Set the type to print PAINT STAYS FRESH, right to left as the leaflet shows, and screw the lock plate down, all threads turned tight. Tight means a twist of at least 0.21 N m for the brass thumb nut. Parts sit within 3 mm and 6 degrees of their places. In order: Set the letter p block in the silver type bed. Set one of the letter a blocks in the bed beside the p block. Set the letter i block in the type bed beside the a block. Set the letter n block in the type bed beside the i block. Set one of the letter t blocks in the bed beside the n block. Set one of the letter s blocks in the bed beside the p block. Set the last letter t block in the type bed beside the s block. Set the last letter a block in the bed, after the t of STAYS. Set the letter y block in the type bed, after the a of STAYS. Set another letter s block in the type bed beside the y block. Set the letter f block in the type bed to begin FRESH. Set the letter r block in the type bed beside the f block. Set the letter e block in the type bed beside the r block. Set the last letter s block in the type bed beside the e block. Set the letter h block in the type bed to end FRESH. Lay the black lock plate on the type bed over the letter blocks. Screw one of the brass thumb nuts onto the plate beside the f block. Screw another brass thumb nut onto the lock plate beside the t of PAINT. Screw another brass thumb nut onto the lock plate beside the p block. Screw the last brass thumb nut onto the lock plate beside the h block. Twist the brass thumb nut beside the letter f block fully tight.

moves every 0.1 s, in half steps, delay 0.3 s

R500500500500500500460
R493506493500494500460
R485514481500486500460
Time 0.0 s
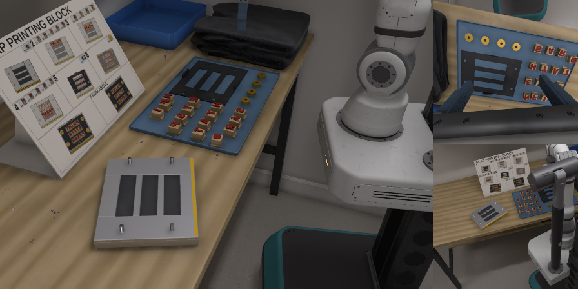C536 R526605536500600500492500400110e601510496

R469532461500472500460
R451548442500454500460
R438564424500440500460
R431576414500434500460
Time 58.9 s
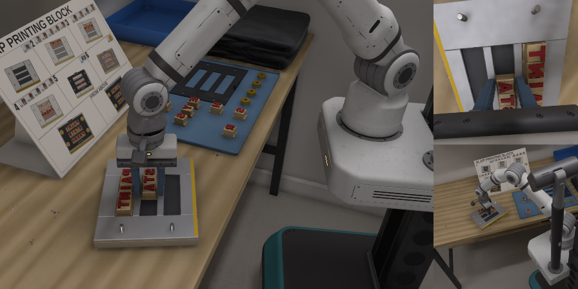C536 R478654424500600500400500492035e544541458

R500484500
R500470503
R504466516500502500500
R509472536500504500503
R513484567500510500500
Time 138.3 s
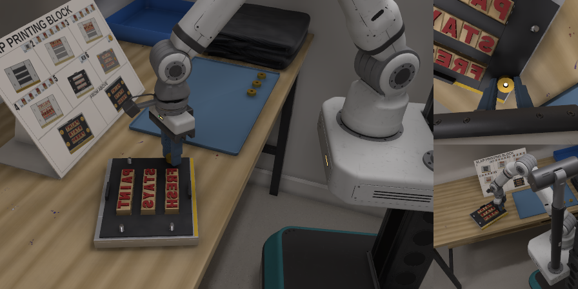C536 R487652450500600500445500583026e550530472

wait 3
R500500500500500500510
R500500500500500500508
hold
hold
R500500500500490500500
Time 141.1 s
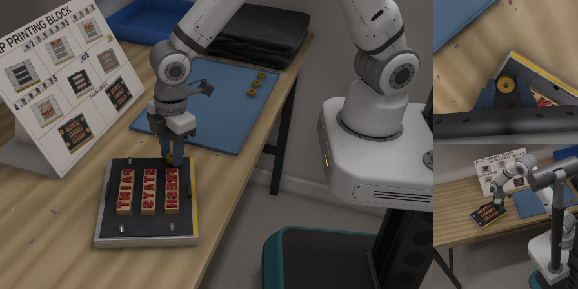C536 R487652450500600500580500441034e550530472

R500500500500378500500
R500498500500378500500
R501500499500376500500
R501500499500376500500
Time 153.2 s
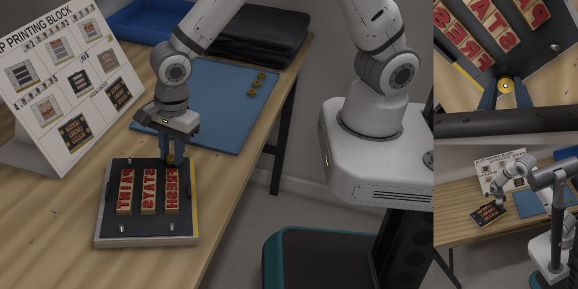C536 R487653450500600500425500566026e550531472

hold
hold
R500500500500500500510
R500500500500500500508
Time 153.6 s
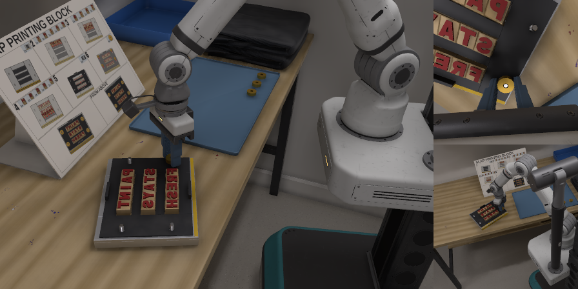C536 R487653450500600500445500584026e550531472

hold
hold
R500500500500486500500
R500500500500462500500
R500500500500432500500
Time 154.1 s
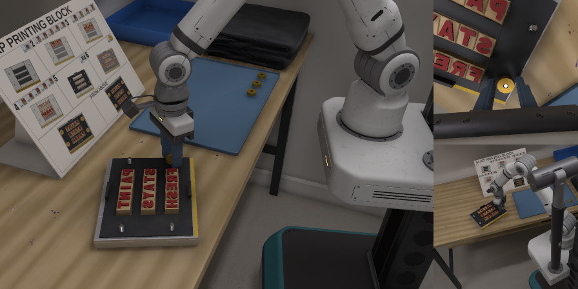C536 R487653450500600500445500584034e550531472

R501500501500406500500
R501500501500392500500
R500498500500386500500
R500498500500386500500
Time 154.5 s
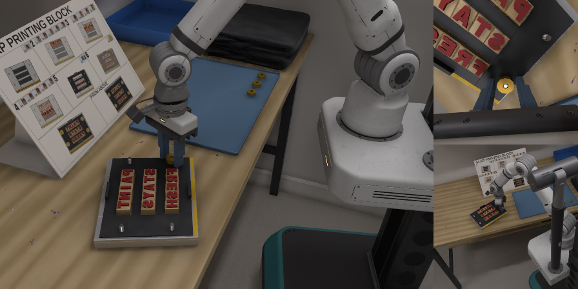C536 R487653450500600500415500552034e550531472

R500500500500384500500
R500500500500384500500
R500500500500384500500
R500500500500396500500
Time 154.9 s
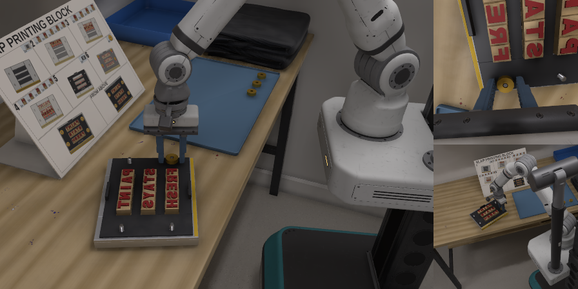C536 R487653450500600500407500464034e550531472

R500500500500416500500
R500500500500444500483
hold
R501498499500494500500
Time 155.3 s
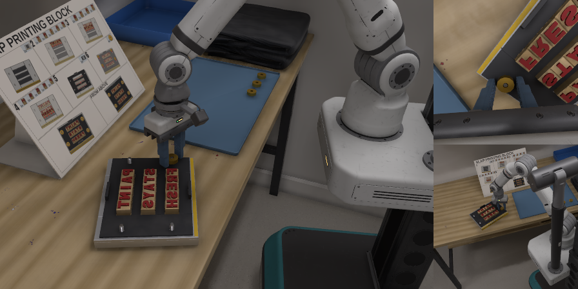C536 R487653450500600500450500413034e550531472

hold
hold
hold
hold
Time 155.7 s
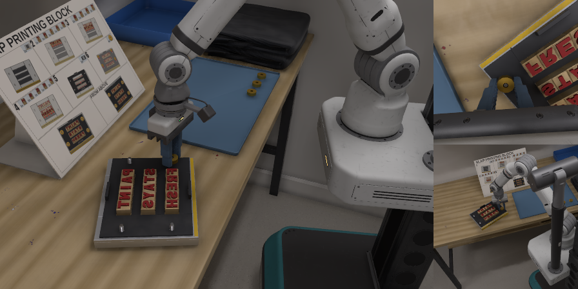C536 R487653450500600500456500410026e550531472

hold
R501498499500528500500
R501498499500554500500
R501498499500568500500
R501498499500570500500
R501498499500570500500
R501498499500570500500
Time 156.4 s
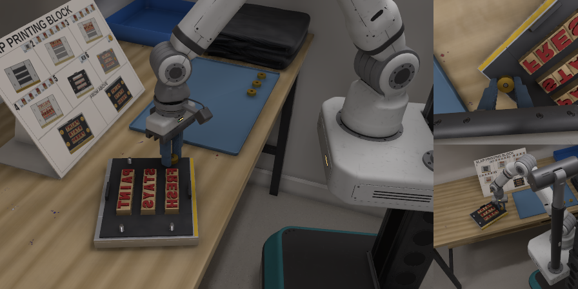C536 R487653450500600500436500423026e550531472

R501498499500570500500
R501498499499570499500
R499498499499570499500
R499498499500568500500
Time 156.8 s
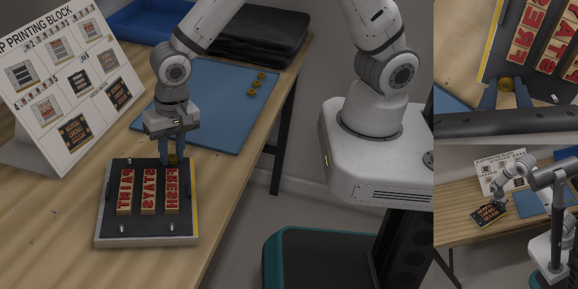C536 R487653450500600500405500468026e550531472

R499498499500558500500
R499498499500546500500
R499498499500540500500
R499498499500538500500
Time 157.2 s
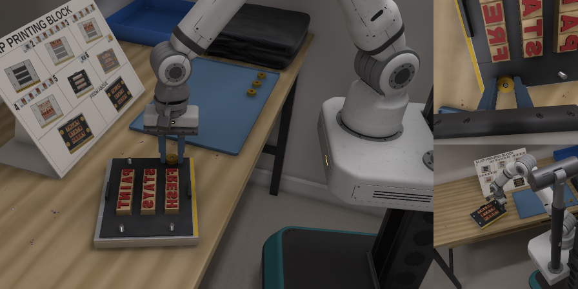C536 R487653450500600500401500513026e550531472

R499498499500538500500
R499498499500536500500
R499498499500532500500
R499498499500526500500
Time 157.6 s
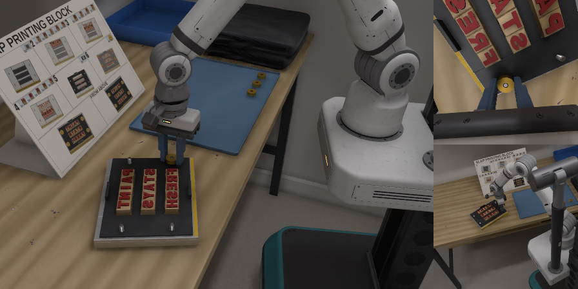C536 R487653450500600500407500536026e550531472

R499498499500524500500
R499498499500522500500
R500498500500516500500
R500498500500510500500
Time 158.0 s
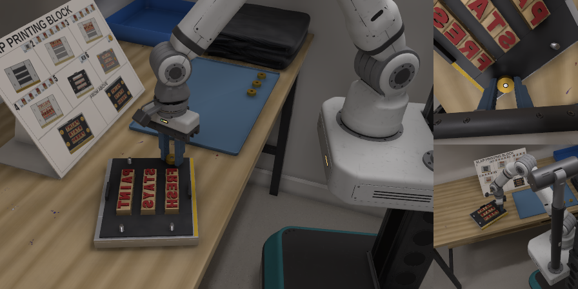C536 R487653450500600500416500554026e550531472

R500498500500508500500
R500498500500508500500
R500498500500508500500
R500498500500508500500
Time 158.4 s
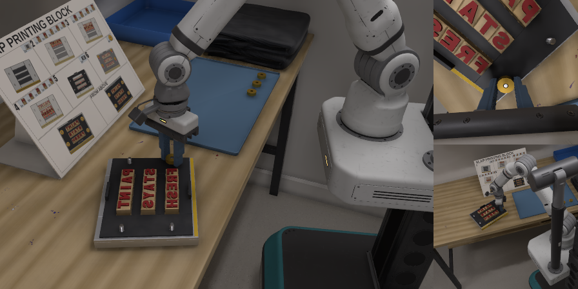C536 R487653450501600500421500561026e550531472

hold
hold
hold
hold
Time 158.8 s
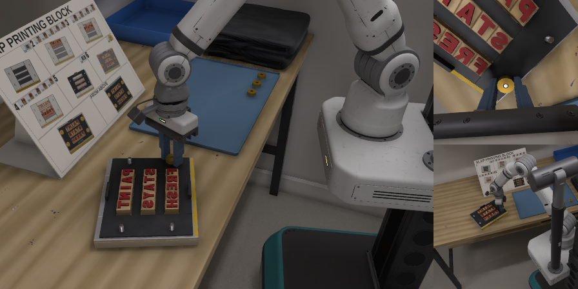C536 R487653450501600500423501564026e550531472

hold
R500496500
hold
hold
R500496500500502500510
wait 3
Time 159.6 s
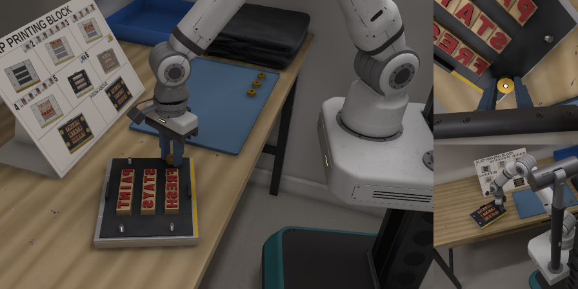C536 R487653450501600500423500564033e550531472

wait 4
R501502501
hold
hold
hold
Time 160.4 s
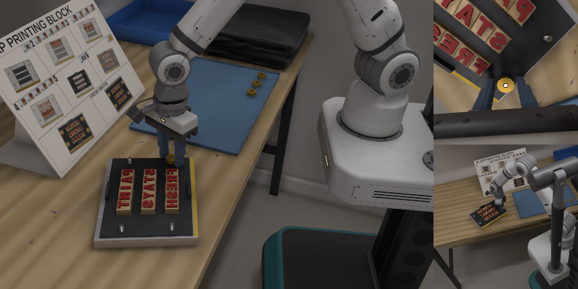C536 R487653450501600500424500565036e550531472

R500486500
R501472501499498501500
R508468514499490501500
R519478532500478500503
R535488561500456500500
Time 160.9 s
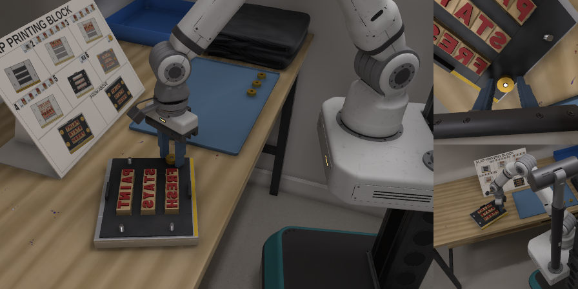C536 R487651450501600500424500565036e552530472

R551494587500438500500
R563498606500424500500
R567500613501418499500
R566500616501416499500
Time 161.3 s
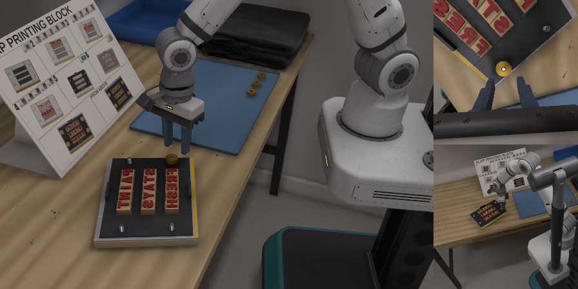C536 R492647459500600499411500546039e558524479

R566498616500418500500
R566498616500418500500
R566500616503416500500
R568500617503416500500
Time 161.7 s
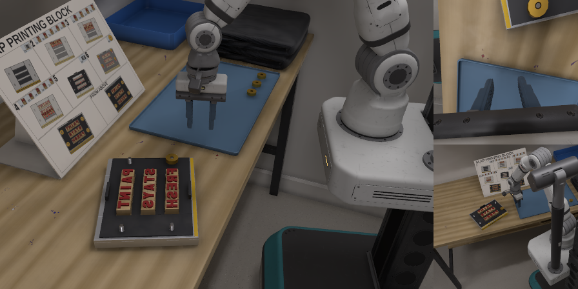C536 R505647482500600499400500490039e567519489

R566498616501416499500
R566498616501416499500
R565502617501416499500
R564514613501420499500
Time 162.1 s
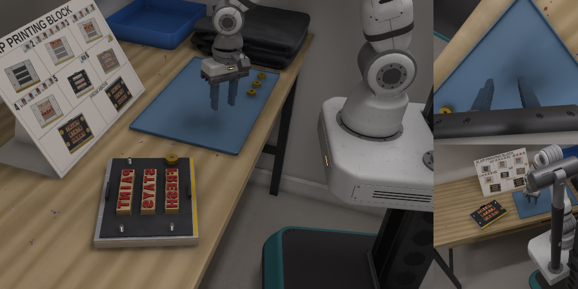C536 R521647509500600499428499431039e576515498

R560526603501428499500
R544534577501446499500
R528532551503464500500
R512522524503482500500
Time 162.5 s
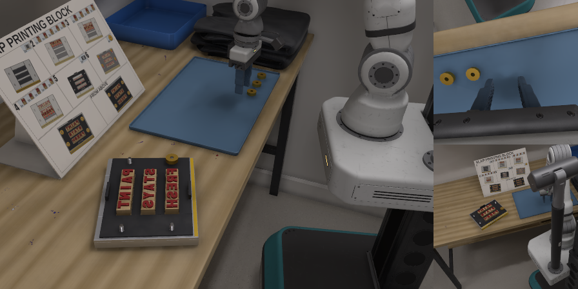C536 R532649529500600499470499405039e580515507

R505508509
hold
R500498500500500500500
hold
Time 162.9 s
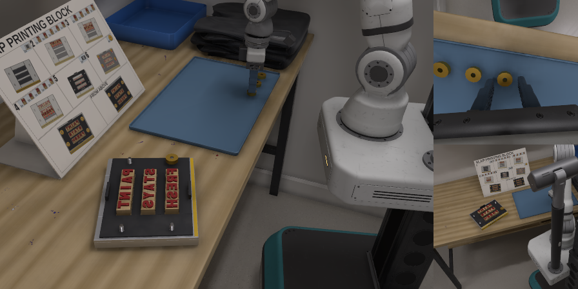C536 R537654538500600500492500400039e577517512

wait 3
R500512500
R500522500500500500494
R500524500
R500518500
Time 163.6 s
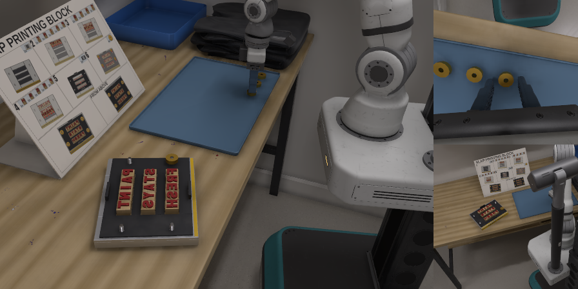C536 R537654538500600500492500400039e577517512

R501510499
hold
hold
R500500500500500500487
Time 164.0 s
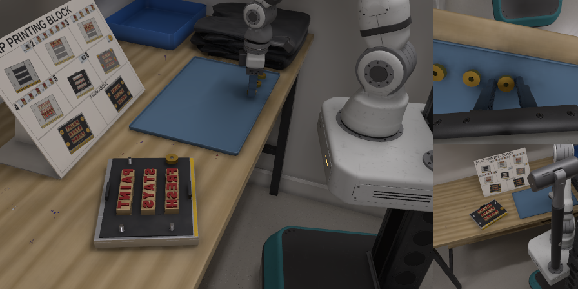C536 R537659538500600500492500400033e573519514

hold
hold
hold
hold
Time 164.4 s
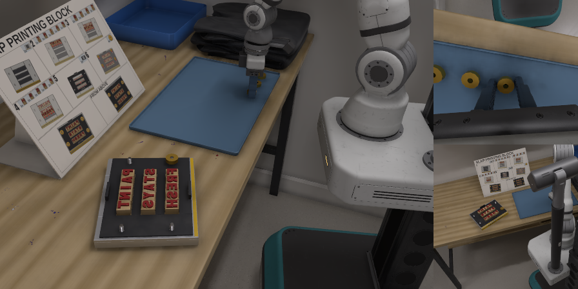C536 R537659538500600500492500400026e573519514

R500498500500500500493
R500498500500500500504
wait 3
R500500500
hold
hold
R500482500
R499462499
R496444493500494500500
R489438480500484500500
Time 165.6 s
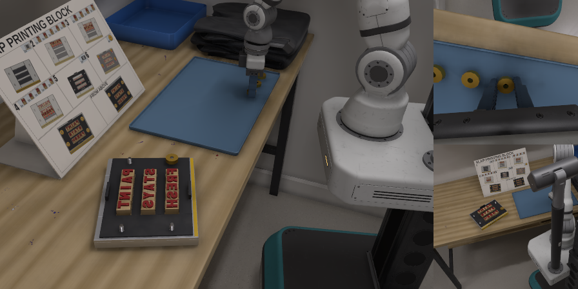C536 R537657538500600500492500400026e574518514

R474450451500464500500
R459468421500442500500
R447488396499424499500
R442496385499414499500
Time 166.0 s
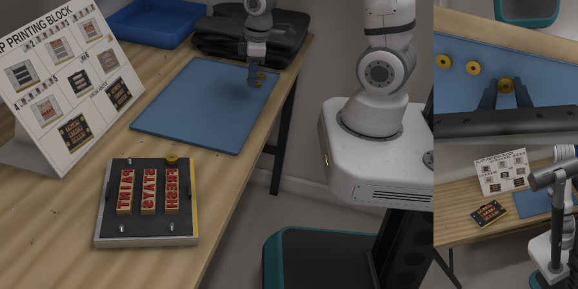C536 R535647533500600500505500400026e583514506

R439500379499412501500
R438500377499410501500
R438502377499410501500
R438502377497410500500
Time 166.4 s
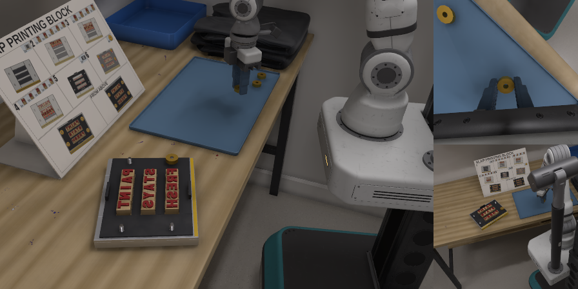C536 R522645507500600501565500424026e580514498

R438502377497410500500
R438502377497410500500
R439502376499410501500
R438502377499410501500
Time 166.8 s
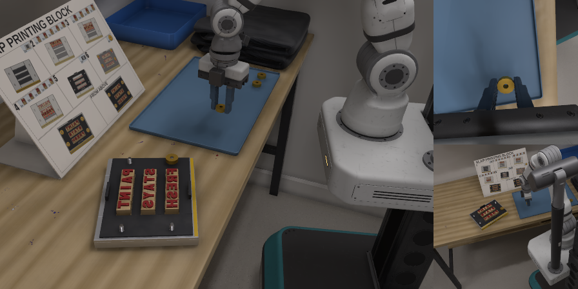C536 R511645485500600501595500470026e572517489

R438500377499410501500
R438502377500410500500
R438502377500410500500
R438502377497410500500
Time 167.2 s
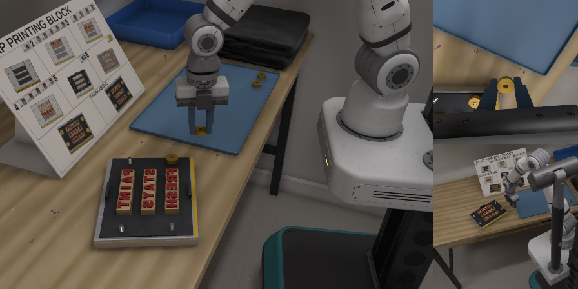C536 R499645460500600500594500533026e562522479

R438502377497410500500
R438502377499410501500
R438502377499410501500
R438504380500410500500
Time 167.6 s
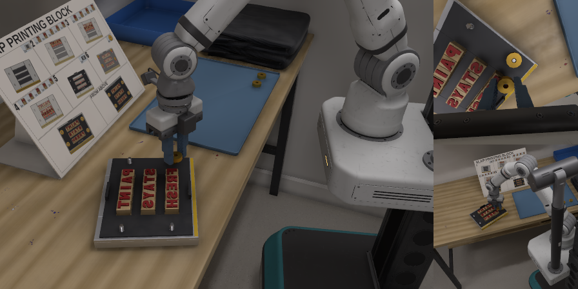C536 R487645435500600500556500583026e553530466

R441508386500414500500
R446514395497422500500
R459516421497442500500
R472514449499462501500
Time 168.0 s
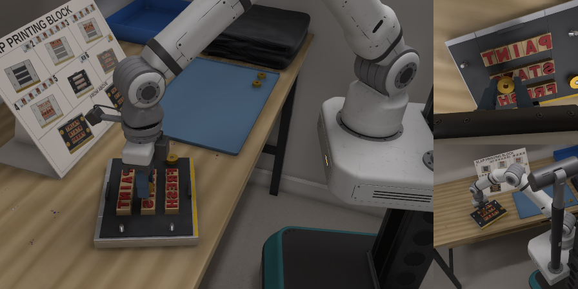C536 R473646407500600501488499599026e544544452

R488508476499482501500
hold
R499500501
hold
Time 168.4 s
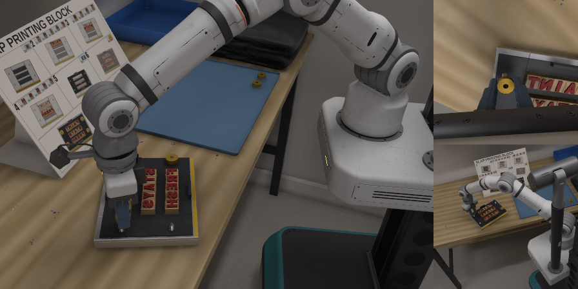C536 R469648398500600500465500594026e539554445

hold
R500502500
R497506500
R497510500
R499512501
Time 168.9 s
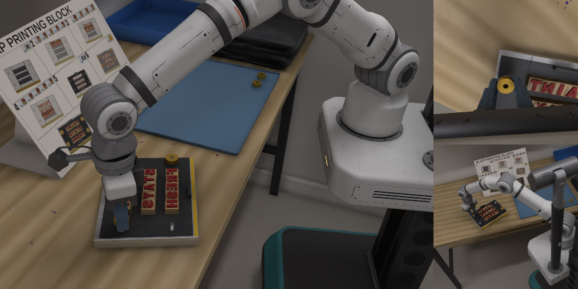C536 R468648398500600500465500594026e539554446

R501512501
R500512500
R500510500
R501506499
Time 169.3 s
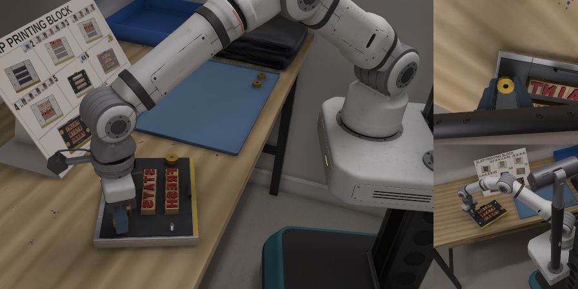C536 R468650398500600500465500594026e538555445

R500502500
hold
hold
R500502500500526500490
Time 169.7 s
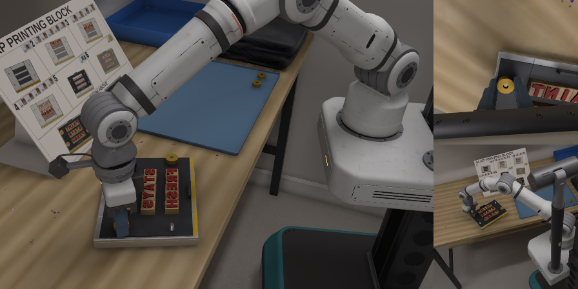C536 R468652398500600500465500594026e538555445

R500502500500558500500
R501502501500590500500
R501502501500610500500
R501502501500622500500
R501502501500624500500
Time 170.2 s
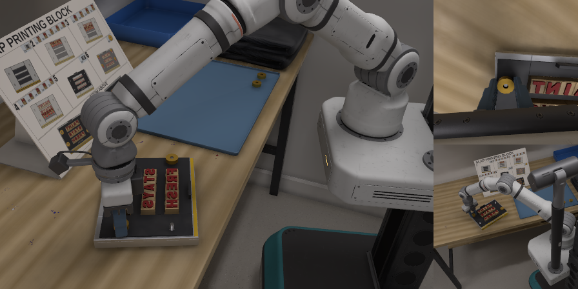C536 R468652398500600500501500600026e538555445

R501502501500624500500
R501502501500624500500
R501502501500626500500
R503502500500626500500
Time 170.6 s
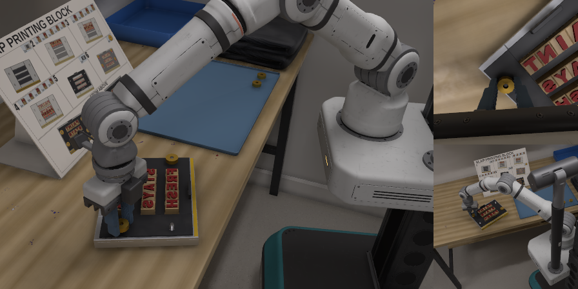C536 R468652398500600500569500572026e538555445

R503502500500624500500
R503502500500624500500
R503502500500624500500
R501502499500626500500
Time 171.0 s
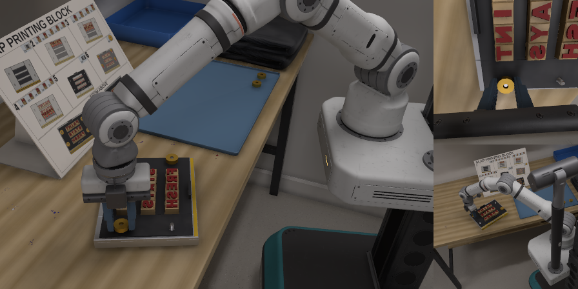C536 R468652398500600500598500481026e538555445

R501502499500626500500
R501502499500620500500
R501502499500590500500
R500502500500560500500
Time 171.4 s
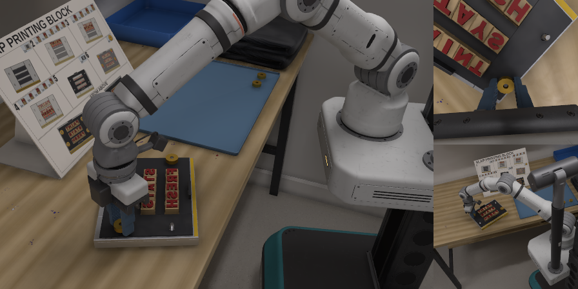C536 R469652398500600500547500412026e538555445

R500502500500544500500
R500502500500542500500
R500502500500542500500
R500502500500546500500
